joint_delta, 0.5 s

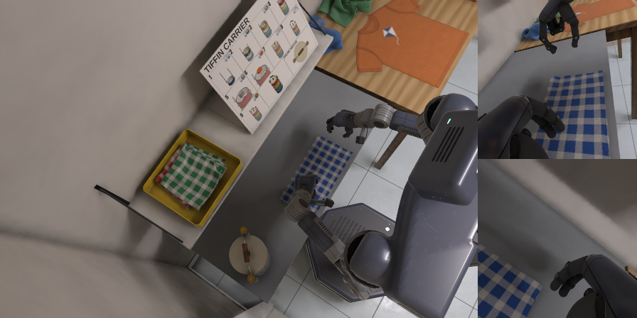R joints -47 -38 44 116 26 -47 6, 352 -252 108, 4 8 -100, 100 7 4, 44, tips 15 18 124, 24 76 125, 6 76 125, -10 40 66, -21 39 60. L joints -11 -7 -5 101 38 -75 -44, 315 1 89, -20 -18 -96, -50 86 -5, 43, tips 15 -18 124, 24 -76 125, 6 -76 125, -10 -40 66, -21 -40 59. Torso joints 715. Base. Camera 206 372 1484, 29 -21 -93, -82 -56 -13

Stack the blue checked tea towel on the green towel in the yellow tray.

R500500500500501500500499t500500500i500500500m500500500l500500500 L560588469452507416404501t500500500i500500500m500501500r500500499l500500500 B500500500
